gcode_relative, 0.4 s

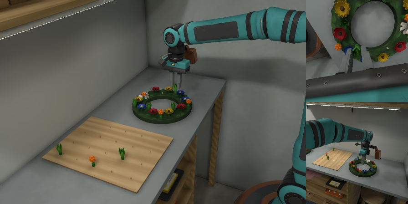R 640 -25 122, 0 1 -100, 100 9 0, 20. Camera 36 915 692, 53 -68 -51, -80 -60 -4

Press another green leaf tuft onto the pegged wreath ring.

G91 G1 X2.0 Y-19.3 Z-5.1 A0.1 B-0.1 C-0.3 S0.5
